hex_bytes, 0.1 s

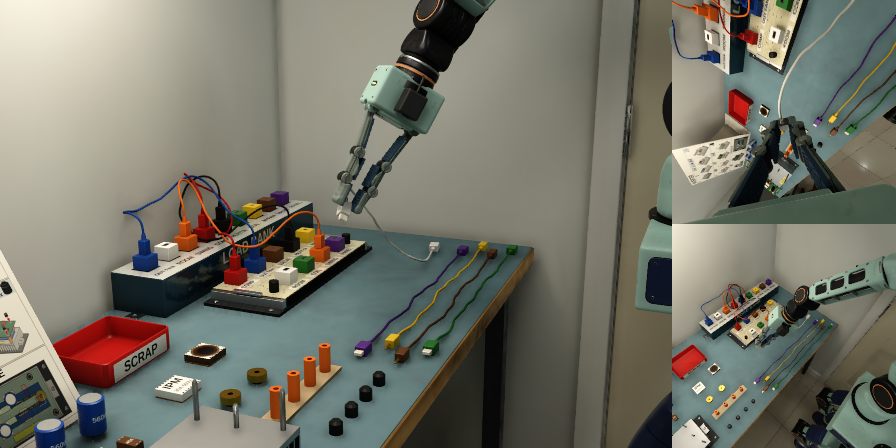R 18 279 1167, -48 85 -22, 83 52 22, 16. Base. Camera 479, 0 27 96, 100 1 0

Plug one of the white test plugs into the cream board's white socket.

8EA7ED8277FE8A46D8FFF800800800
